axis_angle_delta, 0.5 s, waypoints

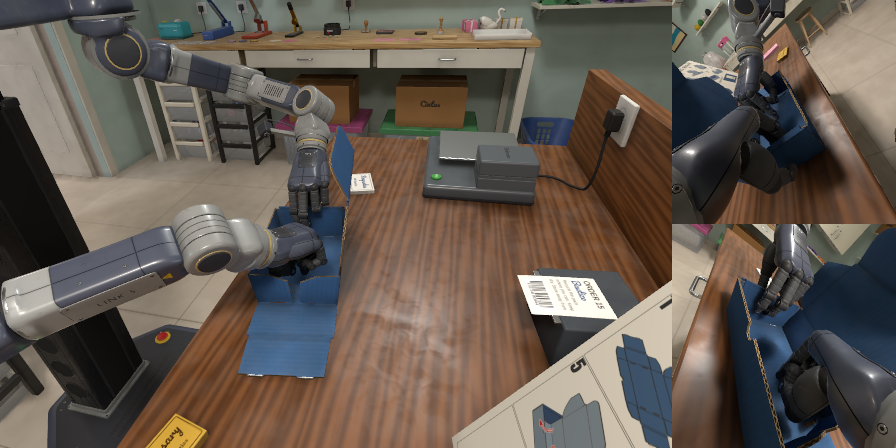R 507 -11 14, 12 24 -96, 42 87 27, 0, tips 21 44 80, 16 52 126, 6 44 74, -10 40 66, -22 39 60. L 473 115 36, 5 -17 -98, -13 98 -18, 17, tips 14 -25 123, 23 -57 125, 6 -57 123, -10 -42 61, -20 -40 56. Base. Camera 707 -504 448, -22 81 -54, 97 23 -4

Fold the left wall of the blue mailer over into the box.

right position: 0.1 0.0 -1.5; rotation: -0.88 0.47 0.03 1.8; thumb: 0.0 0.0 0.0; index: -0.1 0.5 0.1; middle: 0.0 0.0 0.0; ring: 0.0 0.0 0.0; little: 0.0 0.0 0.0
left position: 0.0 0.2 -1.4; rotation: -0.02 0.95 0.32 1.3; gripper: 1.2; thumb: 0.0 0.0 0.0; index: -0.2 0.7 -0.3; middle: -0.1 0.6 -0.2; ring: 0.0 0.2 0.1; little: 0.0 0.0 0.0
base: 0.0 0.0 0.0
